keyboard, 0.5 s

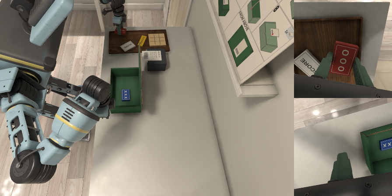R -152 730 323, 0 100 0, -2 0 100, 0. L -149 838 975, 0 100 0, 19 0 98, 44. Base. Camera 898, 3 87 48, 100 -3 0

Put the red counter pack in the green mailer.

L> d6 r16 s75 q2 x10
